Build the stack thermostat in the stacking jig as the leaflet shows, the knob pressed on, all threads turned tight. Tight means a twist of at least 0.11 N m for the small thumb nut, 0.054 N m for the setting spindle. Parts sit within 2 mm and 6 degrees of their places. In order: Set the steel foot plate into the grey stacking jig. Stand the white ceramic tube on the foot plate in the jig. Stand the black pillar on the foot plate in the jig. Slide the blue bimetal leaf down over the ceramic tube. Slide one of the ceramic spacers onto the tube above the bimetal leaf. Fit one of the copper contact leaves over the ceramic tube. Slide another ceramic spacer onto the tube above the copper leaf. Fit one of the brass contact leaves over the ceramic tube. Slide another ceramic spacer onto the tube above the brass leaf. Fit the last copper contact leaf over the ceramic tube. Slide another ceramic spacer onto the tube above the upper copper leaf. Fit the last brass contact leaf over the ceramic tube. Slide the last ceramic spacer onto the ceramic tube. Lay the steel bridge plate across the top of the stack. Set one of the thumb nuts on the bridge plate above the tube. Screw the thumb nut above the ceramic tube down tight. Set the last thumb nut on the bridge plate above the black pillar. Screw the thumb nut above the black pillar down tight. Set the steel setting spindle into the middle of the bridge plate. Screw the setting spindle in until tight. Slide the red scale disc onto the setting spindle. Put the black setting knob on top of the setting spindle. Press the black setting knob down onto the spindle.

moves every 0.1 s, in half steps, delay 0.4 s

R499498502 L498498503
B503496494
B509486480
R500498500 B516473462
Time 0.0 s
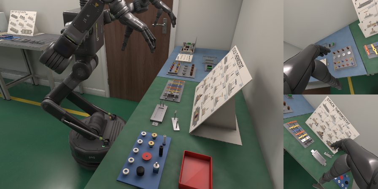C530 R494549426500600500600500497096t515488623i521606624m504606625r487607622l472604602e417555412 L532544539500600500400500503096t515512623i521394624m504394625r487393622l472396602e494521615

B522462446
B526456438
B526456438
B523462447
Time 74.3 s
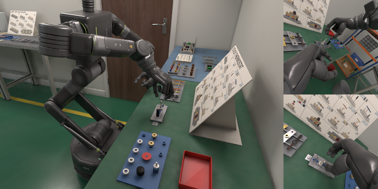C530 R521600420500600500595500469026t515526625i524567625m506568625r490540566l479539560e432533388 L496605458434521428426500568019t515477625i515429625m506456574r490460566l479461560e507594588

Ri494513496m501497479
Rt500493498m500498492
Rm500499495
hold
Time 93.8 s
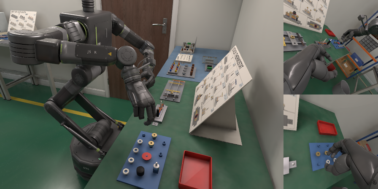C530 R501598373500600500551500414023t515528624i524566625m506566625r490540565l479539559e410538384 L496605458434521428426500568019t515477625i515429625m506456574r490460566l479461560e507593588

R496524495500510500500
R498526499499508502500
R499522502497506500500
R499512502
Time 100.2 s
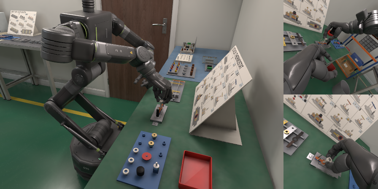C530 R521607420501600499595499469011t515533625i524558626m506561625r490541560l479541554e433537388 L496605459434521428426500568019t515477625i515429625m506456574r490460566l479461560e506594588

R500498507485500504500
R500500510481500506500
R500500510481500506500
R500500507488500503500
R498500503
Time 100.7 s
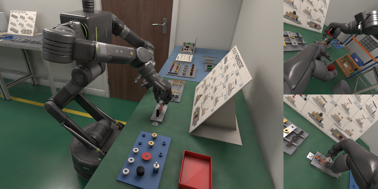C530 R522607420500600495595499469011t515533625i524558626m506561625r490541560l479541554e435537388 L496605458434521428426500568019t515477625i515429625m506456574r490460566l479461560e506594588

R497500500
R497500498
hold
R498500499504500498500
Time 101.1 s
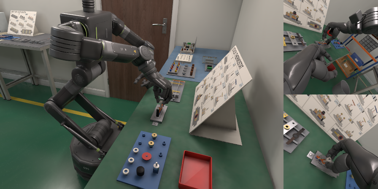C530 R522608421497599487595499469011t515533625i524558626m506561625r490541560l479541554e439536390 L496605459434521428426500568019t515477625i515429625m506456574r490460566l479461560e506594588

R498500499510500497500e486500495
R497500498516500494500
R498498499516500494500
R497500500516500494500
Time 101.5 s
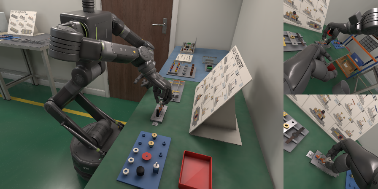C530 R521608421497599487595499469011t515533625i524558626m506561625r490541560l479541554e438536389 L496605458434521428426500568019t515477625i515429625m506456574r490460566l479461560e506594588

hold
R499498502
hold
hold
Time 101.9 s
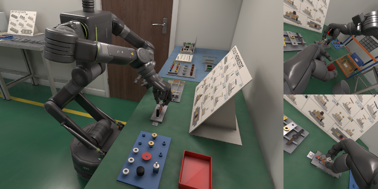C530 R521609420501600498595499469011t515533625i524558626m506561625r490541560l479541554e434537388 L496605458434521428426500568019t515477625i515429625m506456574r490460566l479461560e506594588

R499504502
R499514502
R498522503
R498522503
R498518503
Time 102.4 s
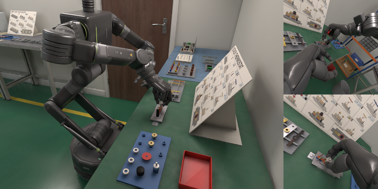C530 R521609420501600499595499469011t515533625i524558626m506561625r490541560l479541554e433538388 L496605459434521428426500568019t515477625i515429625m506456574r490460566l479461560e506594588

R499510502t500505499i500497499m500498499
Rt500502500i500499500m500499500
Rt500499500i500501500m500501500
Rt500499500i500502500
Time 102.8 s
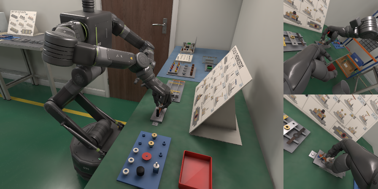C530 R521614420501600499595499469011t515533625i524558626m506561625r490541560l479541554e434540388 L496605458434521428426500568019t515477625i515429625m506456574r490460566l479461560e506594588

R499496502t500498500i500502500m500502500
R499488502t500498500i500503500m500503500
R499474502t500495500i499507500m500506500r500500501l500500501
R499450504i500507500r500499503e493476500
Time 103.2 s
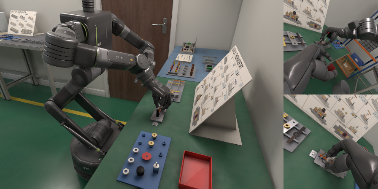C530 R521614420501600499595499469014t515531625i524559626m506562626r490541560l479541554e434540388 L496605459434521428426500568019t515477625i515429625m506456574r490460566l479461560e506594588

R500432503502500501500m500502500r500498503l500499502
R499430504r500499503
R499446502500500503500l500500502
R499468502r500500502l500500502
